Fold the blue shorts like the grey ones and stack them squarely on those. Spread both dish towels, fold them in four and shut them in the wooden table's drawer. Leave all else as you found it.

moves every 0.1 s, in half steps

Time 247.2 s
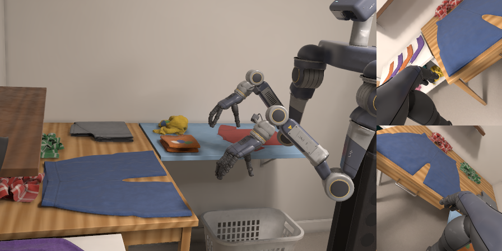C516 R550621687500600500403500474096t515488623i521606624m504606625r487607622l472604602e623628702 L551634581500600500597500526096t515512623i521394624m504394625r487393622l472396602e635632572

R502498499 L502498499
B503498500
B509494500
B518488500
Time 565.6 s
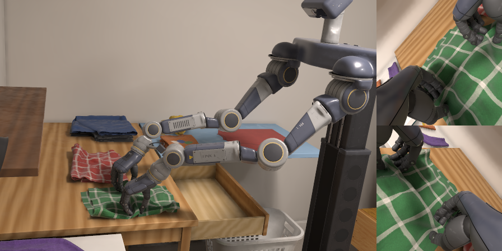C516 R457668607500600500424500435017t515526625i521558626m504559625r488553622l472560609e548606650 L471668569499600500600501498018t515471625i521437626m504439625r488444622l472441609e575607558

Rt500507500i500493500m500495500r500495500l500495500 Lt500494500i500507500m500505500r500506500l500505500
Rt500508500i500494500m500495500r500495500l500495500 Lt500493500i500506500m500505500r500505500l500505500
Rt500508499i499492498m500495500l500495500 Lt500493500i500507500m500505500r500505500l500505500
Rt500504499m500495500l500495500 Lt500492499i500509499m500506500r500504499l500505500
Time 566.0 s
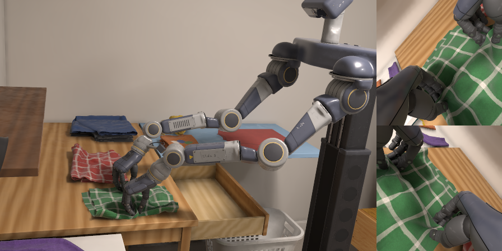C516 R457668607500600500424500435009t515530626i522553626m504554626r488548622l472554609e548606650 L471668569499600500600501498008t515466625i521442627m504445626r488449622l472446609e575607558

R504508501m500494499l500496500 Lt500492499i500509498m500506500l500504500
Rt500506499i500498499m500496499 Lt500491499i499504498m500506499
Rt502520495i499491497m500496498 Lt500489497i499509497m500503498
Rt503532489i498485494m500493496 Lt502475490i498515494m501507496
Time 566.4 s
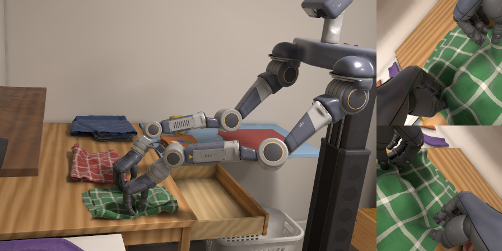C516 R457668607500600500424500435005t515531625i521551626m504551626r488547622l472549609e548606650 L471668569499600500600501498002t515464626i521446626m504448626r488452622l472451609e575607558

Rt504538483i498479490m500490494 Lt504464483i498522491m501510494
Rt504536483i500479490m501489494 Lt504463481i497523490m501511494
hold
Lt504463481m501511494
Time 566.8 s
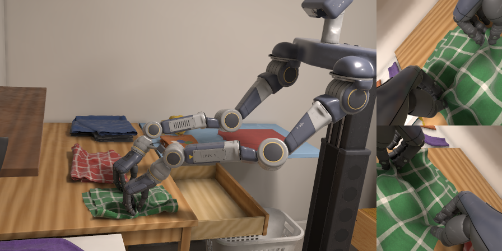C516 R457668607500600500424500435001t516535624i520551626m504551625r488547622l472549609e548606650 L471668569499600500600501498000t515463625i522448626m504449626r488452622l472451609e575607558

Lt504462481m501511494r500501500
hold
Lm501512495
hold
Lt504461481
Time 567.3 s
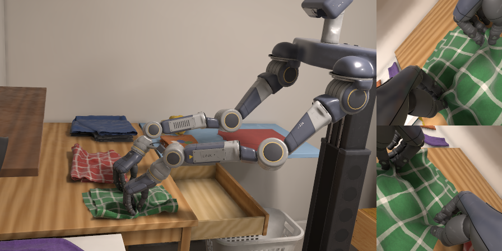C516 R457668607500600500424500435001t516535624i520551626m505551625r488547622l472549609e548606650 L471668569499600500600501498000t515463626i522448626m501450626r488453622l472451609e575607558

Li496523489
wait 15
R505498503 L508500498
R505490503 L508492498
R503484503 L505486497
R503480503 L503480497e497492490
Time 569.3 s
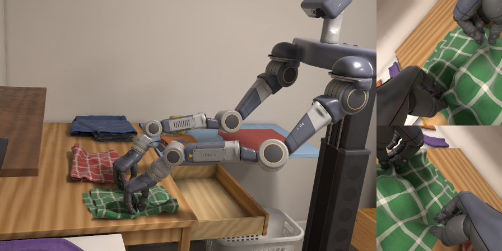C516 R457667607500600500424500435000t516536624i520551626m505551626r488547622l472549609e549607650 L472667569500600500600500498000t515463626i522448626m501450626r488453622l472451609e575607557

R504478501i498478490 L504478499
R502476501 L504476499
R502470501499500502500 L504470501501500502500
R502462501t503535483 L502464501499500504500
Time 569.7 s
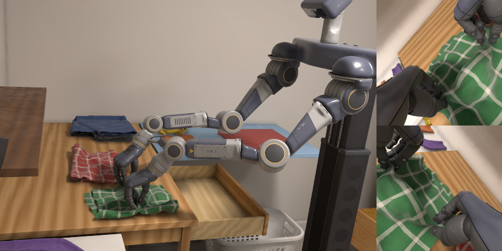C516 R458661607499600500424499435000t517535625i522551626m505551626r488547622l472549609e550608649 L472661569499600500600501498000t515463626i522448626m501450626r488453622l472451609e576607555

R502460501497500503500m500489495 L504460499499500504500
R502462501497500503500e504498491 L504462501501500504500
R505476503 L504476501
Rm499489494 L502492499
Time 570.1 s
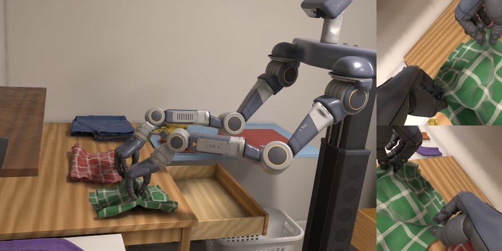C516 R458654607498600498424497435000t517535625i522551626m506550626r488547622l472549609e551609648 L472654569497600500600503498000t515463626i522448626m501450626r488453622l472451609e577607553

hold
hold
Rt503536483
hold
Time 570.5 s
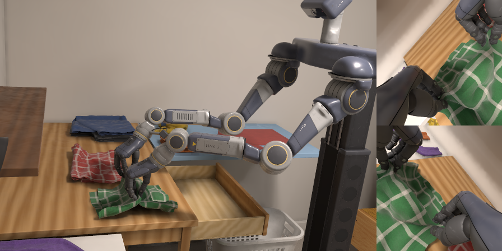C516 R458654607498600498424497435000t517535625i522551626m503550626r488547622l472549609e551609648 L472654569497600500600503498000t515463626i522448626m501450626r488453622l472451609e577607553

hold
R502496501i497478489 L504496501
R504480501499500502500 L504480501499500502500
R505460503 L505462503499500504500
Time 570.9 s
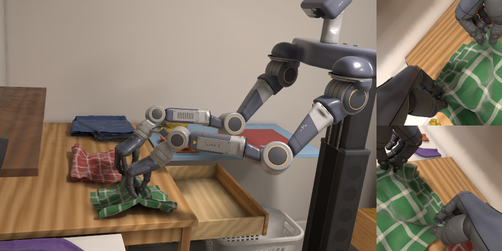C516 R458653607497600497424496435000t516536625i521552626m503550626r488547622l472549609e552609648 L472653569496600500600504498000t515463626i522448626m501450626r488453622l472451609e577607553

R507452504499500502500 L507452504
R507452504497500503500 L509452502501500502500
R509454504 L507452502501500504500
R507454504499500502500 L505454503
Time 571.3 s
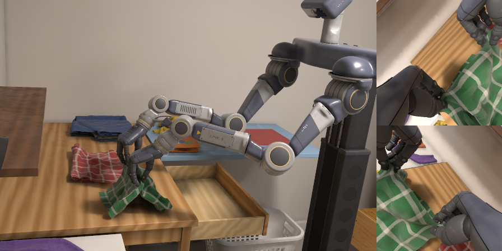C516 R459641608495600496424493435000t516536625i521552626m503550626r488547622l472549609e553610648 L473641569493600501600507498000t515463626i522448626m501450626r488453622l472451609e578607551

R505458505499500502500 L505460503499500502500
R505466505 L505466503
R505468503498502501500 L504468501501502502500
R505468503499502502500 L504468501501502502500e495488489
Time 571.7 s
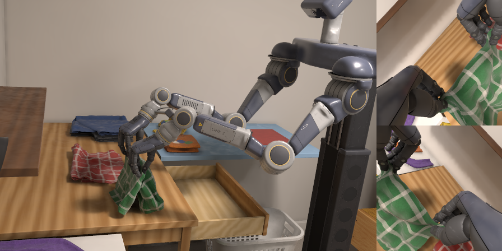C516 R460634608494600495424492436000t516536625i521552626m503550626r488547622l472549609e552609647 L473634570492600500600508497000t515463626i522448626m501450626r488453622l472451609e577606550

R507468504499500502500 L504468501501502502500
R505468505 L505468503501502502500
R505468503498502501500 L503466503
R505470503 L505470503499500502500
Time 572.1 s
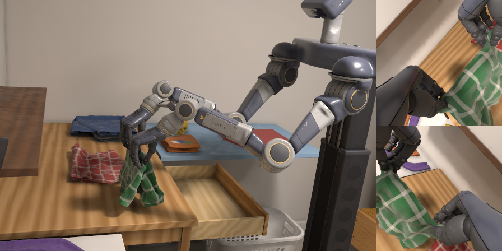C516 R460627609493600493423490437000t516536625i521552626m503550626r488547622l472549609e552608646 L474627570490600501599510496000t515463626i522448626m501450626r488453622l472451609e576604548

R505480503 L504482501
R502492501501500502500
L502498499
R502500501
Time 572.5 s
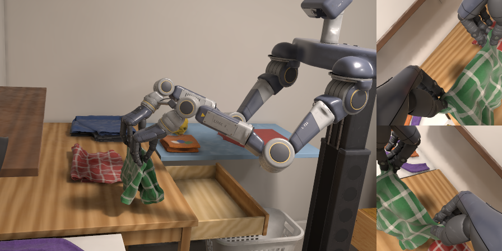C516 R461625609492599494423490437000t516536625i521552626m503550626r488547622l472549609e552608646 L474625570490599500599510496000t515463626i522448626m501450626r488453622l472451609e576604548

hold
hold
hold
hold
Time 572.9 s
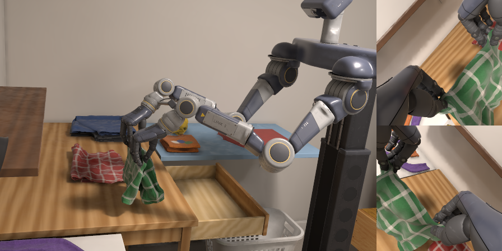C516 R461625609492599494423490437000t516536625i521552626m503550626r488547622l472549609e552608646 L474625570490599500599510496000t515463626i522448626m501450626r488453622l472451609e576604548

hold
hold
hold
hold
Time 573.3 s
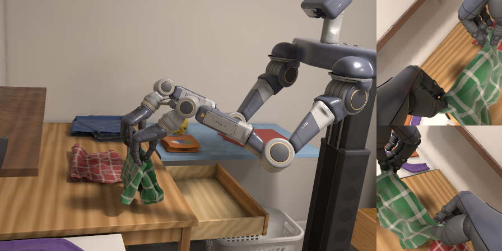C516 R461625609492599494423490437000t516536625i521552626m503550626r488547622l472549609e552608646 L474625570490599500599510496000t515463626i522448626m501450626r488453622l472451609e576604548

hold
hold
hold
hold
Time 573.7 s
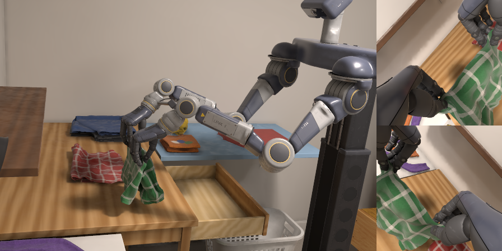C516 R461625609492599494423490437000t516536625i521552626m503550626r488547622l472549609e552608646 L474625570490599500599510496000t515463626i522448626m501450626r488453622l472451609e576604548

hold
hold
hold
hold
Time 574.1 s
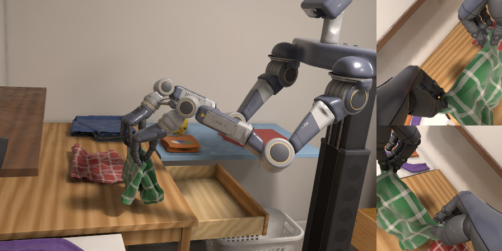C516 R461625609492599494423490437000t516536625i521552626m503550626r488547622l472549609e552608646 L474625570490599500599510496000t515463626i522448626m501450626r488453622l472451609e576604548

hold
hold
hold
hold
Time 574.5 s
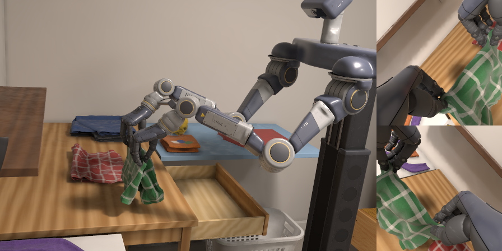C516 R461625609492599494423490437000t516536625i521552626m503550626r488547622l472549609e552608646 L474625570490599500599510496000t515463626i522448626m501450626r488453622l472451609e576604548

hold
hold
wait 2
R499500504492500508500 L499502504501500512500
R496502509482500519500 L496504507500502525500
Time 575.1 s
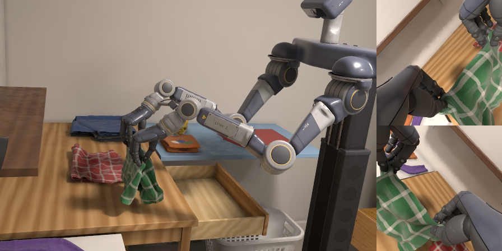C516 R460626609487599490424484437000t516536625i521552626m503550626r488547622l472549609e553609647 L473626571484599501599516496000t515463626i522448626m501450626r488453622l472451609e577605548

R497504511481500522500 L496504507502502531500
R497504511482500524500 L496502507502500531500
R495506512482500524500 L496504507502500529500
R494506510481502522500 L496506507502502529500
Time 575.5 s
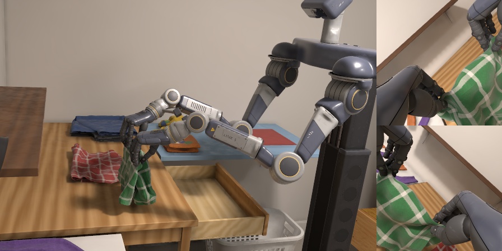C516 R458627611470592476429462441000t516536625i521552626m503550626r488547622l472549609e560617651 L471627572462592502592538496000t515463626i522448626m501450626r488453622l472451609e585613549

R494504510481502522500 L493506506502502531500
R496506509482500524500 L493504506500500531500
R495506512482500524500 L496504507500500529500
R495506512483502521500 L496506509501500527500
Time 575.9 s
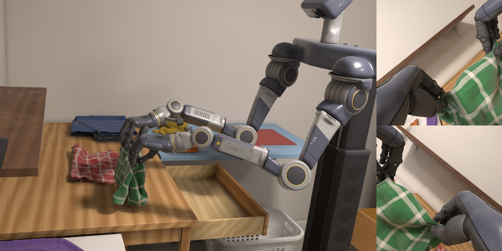C516 R456628613455582464437442448000t516536624i521552626m503551626r488547622l472549609e566623655 L468628574442582503582558496000t515463626i522448626m501450626r488453622l472451609e592620552

R498502507489502511500 L497504505502500516500
R501500502
hold
hold
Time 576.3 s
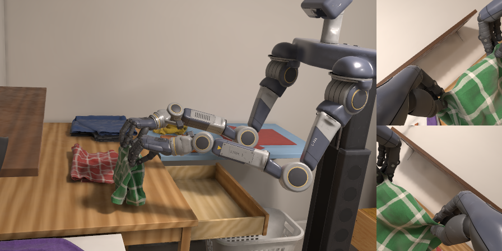C516 R455628613452579462438439451000t516536624i521552626m503551626r488547622l472549609e568624656 L468628574439579504579561496000t515463626i522448626m501450626r488453622l472451609e594621554

hold
hold
hold
hold
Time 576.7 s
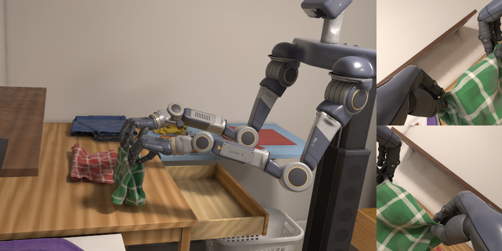C516 R455628613452579462438439451000t516536624i521552626m503551626r488547622l472549609e568624656 L468628574439579503579561496000t515463626i522448626m501450626r488453622l472451609e594621554

hold
hold
hold
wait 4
R501510502495500505500 L500510500500502506500
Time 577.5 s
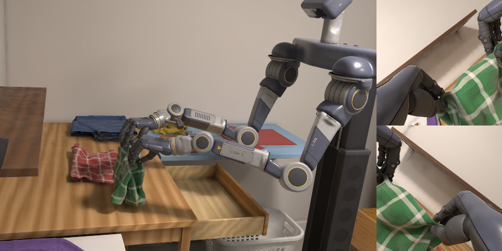C516 R455628613452579462438439451000t516536624i521552626m503551626r488547622l472549609e568624656 L468628574439579503579561496000t515463626i522448626m501450626r488453622l472451609e594621554

R499522502492500510500 L498522501499502513500
R499526502491500513500 L498528501500500515500
R501524504492502510500 L501524502502500514500
R510518508495502505500 L510518508
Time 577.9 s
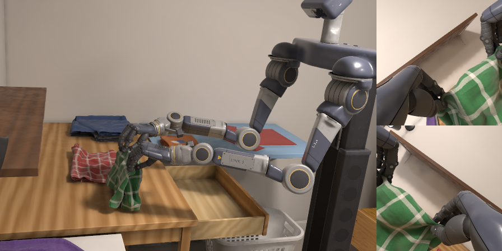C516 R454633613446573458443431455000t516537624i521552626m503551626r488547622l472549609e571626658 L467633574431573504572569496000t515463626i522448626m501450626r488453622l472451609e597624557

R522510511 L522512511
R526508514 L526506514
R526506514 L526506512
R525506514 L526508514
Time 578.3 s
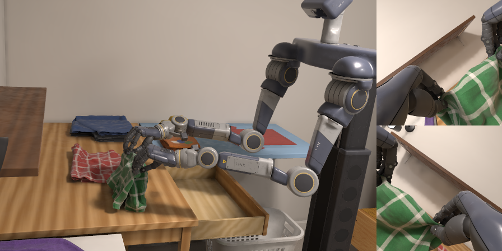C516 R459635616445572457443430456000t516537624i521552626m503551626r488547622l472549609e576628660 L471635577431572504572569496000t515463626i522448626m501450626r488453622l472451609e602627560

R526508514 L526508514
R529508515 L526508514
R531508516501500498500 L529510517499500498500
R531510516 L532510518
